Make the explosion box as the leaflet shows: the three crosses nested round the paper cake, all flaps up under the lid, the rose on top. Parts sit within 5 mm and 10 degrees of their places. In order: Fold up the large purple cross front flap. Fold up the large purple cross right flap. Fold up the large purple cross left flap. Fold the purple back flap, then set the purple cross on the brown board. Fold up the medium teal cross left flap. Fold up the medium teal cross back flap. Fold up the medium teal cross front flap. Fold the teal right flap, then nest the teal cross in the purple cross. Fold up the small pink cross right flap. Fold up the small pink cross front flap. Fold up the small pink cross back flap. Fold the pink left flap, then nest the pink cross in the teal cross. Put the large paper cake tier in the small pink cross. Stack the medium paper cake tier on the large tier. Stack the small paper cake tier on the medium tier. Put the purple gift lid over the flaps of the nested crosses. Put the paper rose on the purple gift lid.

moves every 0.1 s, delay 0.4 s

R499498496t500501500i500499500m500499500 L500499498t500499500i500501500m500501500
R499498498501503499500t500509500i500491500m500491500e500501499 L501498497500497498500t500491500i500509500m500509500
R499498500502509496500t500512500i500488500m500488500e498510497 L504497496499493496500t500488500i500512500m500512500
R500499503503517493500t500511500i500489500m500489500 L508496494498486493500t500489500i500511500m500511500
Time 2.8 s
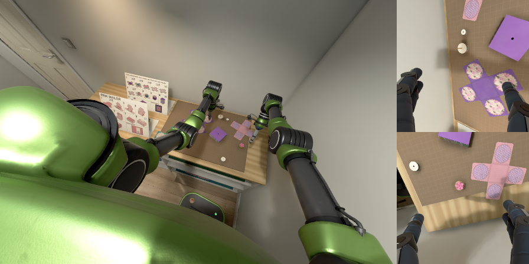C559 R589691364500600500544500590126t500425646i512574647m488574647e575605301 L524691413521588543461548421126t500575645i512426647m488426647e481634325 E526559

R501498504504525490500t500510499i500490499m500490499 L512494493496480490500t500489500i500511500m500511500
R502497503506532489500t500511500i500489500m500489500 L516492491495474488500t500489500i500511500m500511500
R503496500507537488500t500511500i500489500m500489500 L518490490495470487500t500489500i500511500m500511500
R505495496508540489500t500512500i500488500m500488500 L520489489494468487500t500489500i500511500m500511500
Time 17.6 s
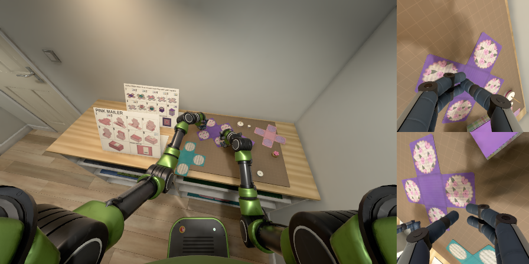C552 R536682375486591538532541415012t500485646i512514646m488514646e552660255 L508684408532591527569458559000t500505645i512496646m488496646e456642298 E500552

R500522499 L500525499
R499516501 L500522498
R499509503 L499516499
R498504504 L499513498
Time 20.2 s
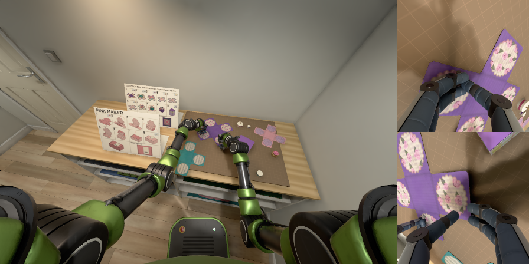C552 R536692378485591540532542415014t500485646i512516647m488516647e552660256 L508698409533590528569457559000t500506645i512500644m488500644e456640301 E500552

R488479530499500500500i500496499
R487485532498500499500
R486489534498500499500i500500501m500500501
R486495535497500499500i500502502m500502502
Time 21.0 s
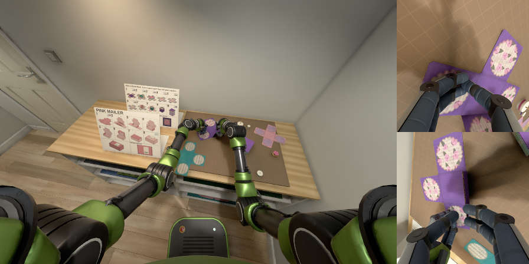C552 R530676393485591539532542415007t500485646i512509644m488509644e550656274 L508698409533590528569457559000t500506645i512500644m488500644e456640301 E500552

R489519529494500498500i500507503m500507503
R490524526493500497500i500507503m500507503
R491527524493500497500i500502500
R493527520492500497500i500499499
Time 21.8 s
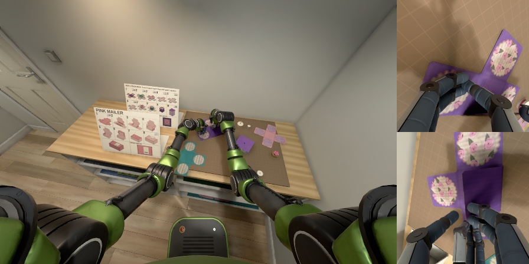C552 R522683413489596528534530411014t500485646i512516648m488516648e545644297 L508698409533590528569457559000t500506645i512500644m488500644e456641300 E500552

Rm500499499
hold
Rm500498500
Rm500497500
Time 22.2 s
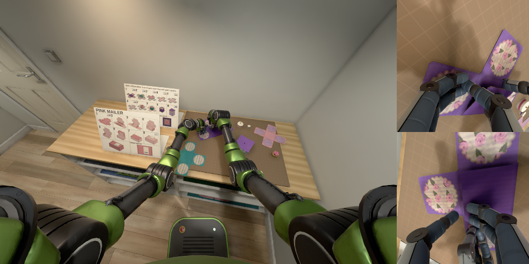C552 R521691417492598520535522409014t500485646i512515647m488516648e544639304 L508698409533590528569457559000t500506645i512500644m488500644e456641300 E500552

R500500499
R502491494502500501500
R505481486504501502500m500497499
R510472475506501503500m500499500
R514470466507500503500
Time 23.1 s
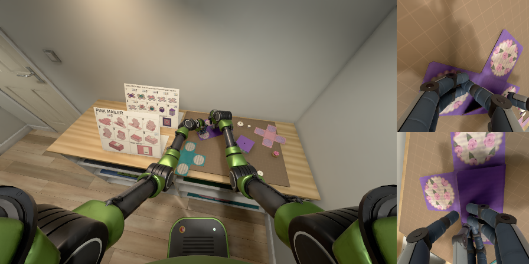C552 R523685412491597524534526409012t500485646i512514647m488513646e545642299 L508698409533590528569457559000t500506645i512500644m488500644e456641300 E500552

R523504478489500496500
R514505483t500506500i500495500m500496500
R506504489 L500509497
Rt500506500i500494500m500495500 L500507497
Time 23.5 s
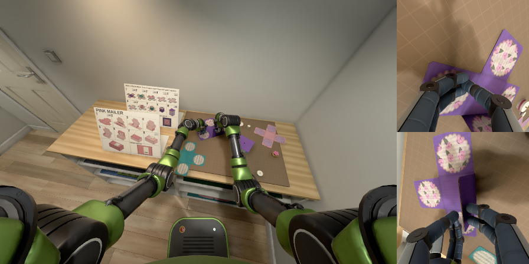C552 R531679399491597524534526410012t500485646i512514647m488514646e548650287 L508698409533590528569457559000t500506645i512500644m488500644e456641301 E500552

Rt500506500i500494500m500495500 L500505497
R500501500i500494500m500495500 L500502497t500490496
Rt500501499i500499499m500495500 L500497497t500500498i500494501m500494501
Rt500504498i500496498m500498499 L500492497t500516501i500483502m500482502
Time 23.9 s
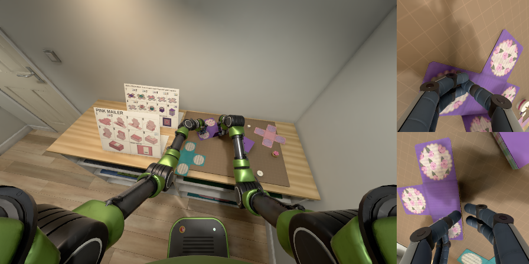C552 R535681394494598517534518408004t500489646i512510647m488511646e550651285 L508698409533590528569457559000t500506645i512500644m488500644e456641300 E500552

Rt500508496i500494497m500496498 L500485497t500524501i500477502m500477502
Rt500512494i500491496m500494496 L500480498t500523501i500472502m500480502
Rm500493496 L500484498m500480501
Ri500490496 Li500490500m500489500
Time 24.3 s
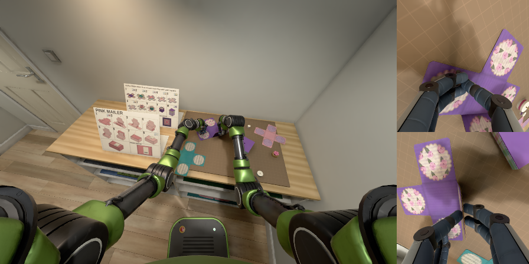C552 R535681393494598516534517408000t500492646i512508647m488508647e550651284 L508698408532591528569458559000t500506644i512498645m488498645e456641299 E500552

Rt500510496m500492497
hold
hold
hold
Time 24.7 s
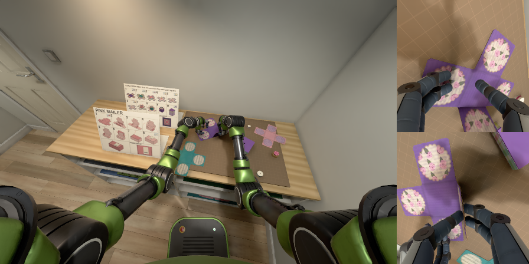C552 R536681393494598516534517408000t500494645i512507647m488508646e550651284 L508692407532591527569458559041t500530645i512471647m488473647e456642298 E500552

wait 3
R499500499
hold
hold
R499498497 L501496498
R495487487501497499500 L506485493498500502500
R491474476503493497500 L512471486494500505500
R488463466505488495500 L517460481490499509500
R487460461507485494500 L519456479487498512500
R487466461507482492500 L517461481484497515500
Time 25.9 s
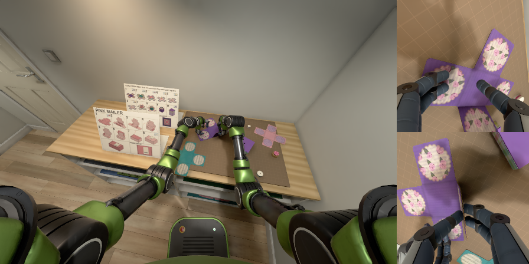C552 R535681393494598516534517408000t500494645i512507647m488508646e550651284 L508692407532591527569458559045t500531645i512470647m488469647e456642298 E500552

R486475461507480491500 L516466484482497516500
R483482458507480491500 L515470485482498517500
R480485454507481491500 L516470484483498516500
R478485452505484492500 L518469482486498513500
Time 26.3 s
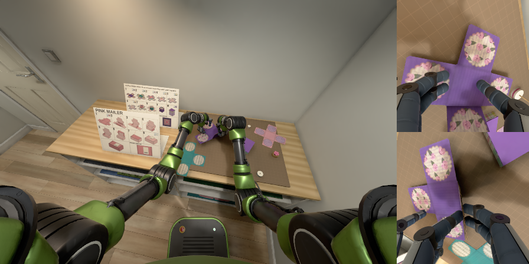C552 R532671384496598521545520413000t500494645i512507647m488508646e549654277 L512682402524595519572469563045t500531645i512469647m488469647e460641298 E500552

R480485455504488494500 L517470481489499510500
R486489468502493496500 L511478486493499506500
R492494483
L501496498499500501500
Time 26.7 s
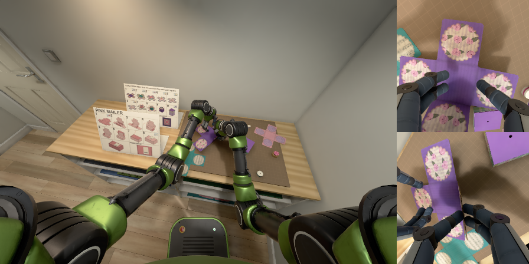C552 R527664370501596529566521428000t500494645i512507647m488508646e549657267 L517671397506600499573496568045t500531645i512469647m488469646e468631306 E500552

hold
hold
L499499498
hold
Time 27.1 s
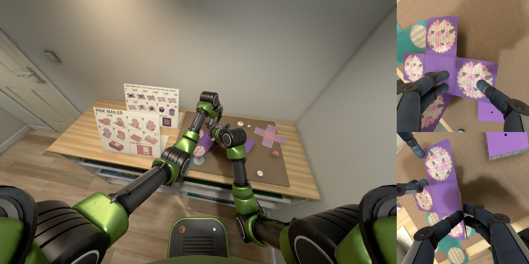C552 R522660359503594533574520436000t500494645i512507647m488508646e549659259 L522663392497599490572510569045t500531645i512469647m488469646e474625310 E500552

hold
hold
hold
hold
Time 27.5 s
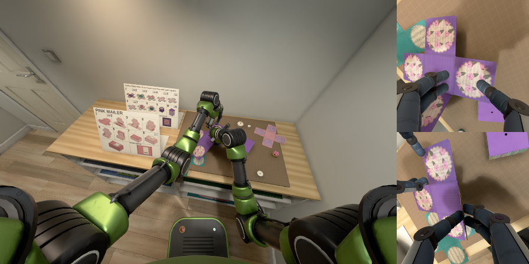C552 R522660359503594533574520436000t500494645i512507647m488508646e549659259 L522663392496599489572510569045t500531645i512469647m488469646e474625309 E500552

L499500499
Rt500509496m500491496 L499500499
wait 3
B500496502
B498486509
B497471520
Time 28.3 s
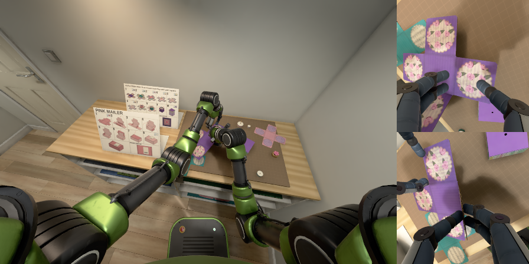C552 R522660359503594533574520436000t500494645i512507647m488508646e549659259 L522664392496599489572510569045t500531645i512469647m488469646e474625309 E500552

B496457529
B496447534
B495444536
B495447535
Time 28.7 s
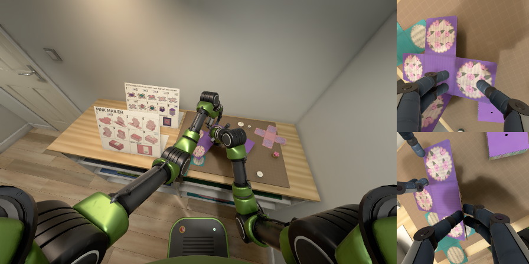C552 R522660359504594533574519436000t500494645i512507647m488508646e549659259 L523664392497599489572510569045t500531645i512469647m488469646e475625309 E500552

B496455531
B497467523
B499483512
hold
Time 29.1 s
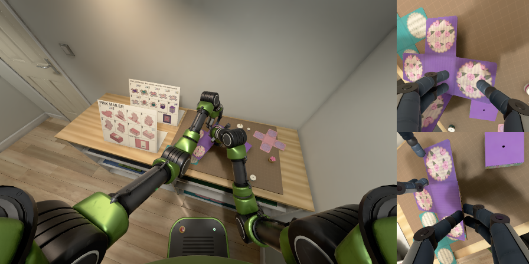C552 R521660359503594533574520436000t500494645i512507647m488508646e545659259 L521663392496599490572510569045t500531645i512469647m488469646e471625311 E500552

hold
hold
hold
hold
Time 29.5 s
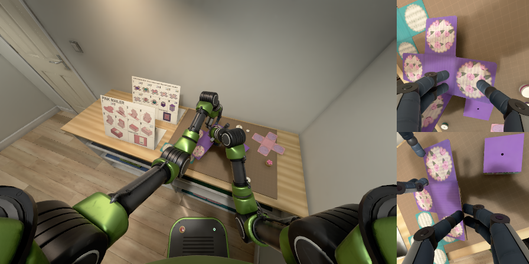C552 R520660359503594533574520436000t500494645i512507647m488508646e546659260 L520664392496599490572510569045t500531645i512469647m488469646e471625310 E500552

hold
hold
hold
hold
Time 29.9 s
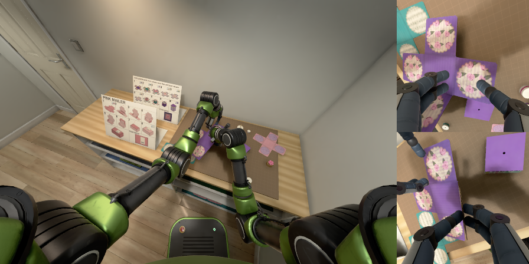C552 R522660359503594533574520436000t500494645i512507647m488508646e549659259 L522664392497599489572510569045t500531645i512469647m488469646e475625309 E500552

R494503488497498499500 L502502497498500502500
R490507476494495498500 L506504494496499504500
R486511467495492497500 L510507490493499506500
R486513466499490496500 L511510489491499508500
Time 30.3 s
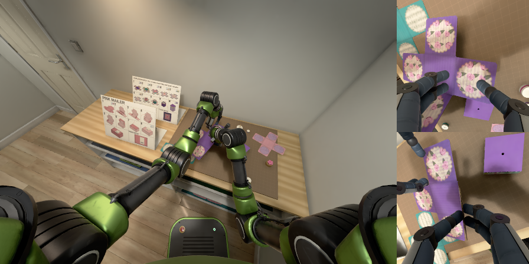C552 R522660359503594533574520436000t500494645i512507647m488508646e548659259 L522664392496599489572510569045t500531645i512469647m488469646e474625309 E500552

R489518475506490496500 L509514488491499508500
R494522486511491496500 L507517489493499507500
R498518495510494498500 L504521491495499505500
L500522494496500503500
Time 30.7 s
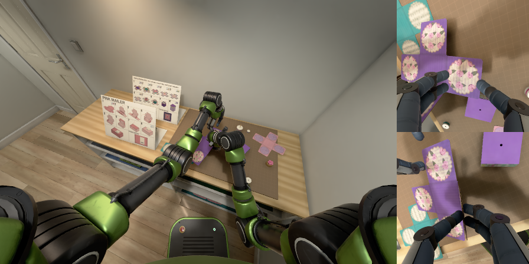C552 R519663351504596528578515440000t500494645i512507647m488508646e549659256 L524665390492598484571517569045t500531645i512469647m488469646e476623310 E500552

L496518493
L492512490
L490507486
R499499499 L490504484500500500500
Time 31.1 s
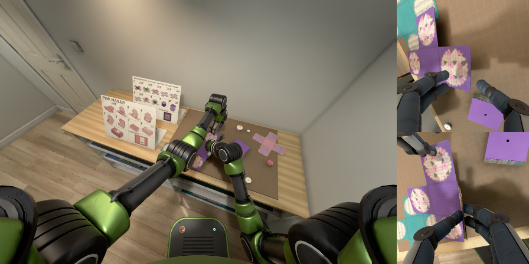C552 R517669347504592538584517449000t500494645i512507647m488508646e552660245 L526672387484596476568528567045t500531645i512469647m488469646e480618313 E500552

R501502500498500501500 L492500486
R502506503495500503500 L493499490
R504512507490500506500 L492504495498500501500
R506517510487500508500 L489510498
